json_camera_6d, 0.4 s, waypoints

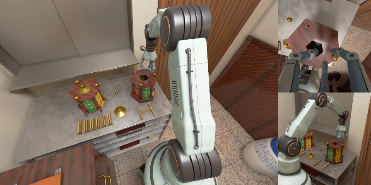R 63 -170 788, -3 63 78, 100 -5 8, 39, tips 0 -28 147, 24 13 147, -24 14 146. Base. Head -34 51. Camera 756, 0 -62 -78
{"arm": {"position": [0.063, -0.170, 0.788], "rotation": [-0.092, -0.775, 0.625, 0.995, -0.053, 0.080], "gripper": 0.039, "thumb": [0.000, -0.028, 0.147], "index": [0.024, 0.013, 0.147], "middle": [-0.024, 0.014, 0.146]}, "base": [0.000, 0.000, 0.000], "head": [-0.596, 0.898]}

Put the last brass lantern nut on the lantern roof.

{"arm": {"position": [-0.015, -0.166, 0.794], "rotation": [-0.614, -0.624, 0.484, 0.789, -0.460, 0.407], "gripper": 0.040, "thumb": [0.000, -0.028, 0.146], "index": [0.024, 0.014, 0.146], "middle": [-0.024, 0.015, 0.146]}, "base": [0.000, 0.000, 0.000], "head": [-0.594, 0.898]}
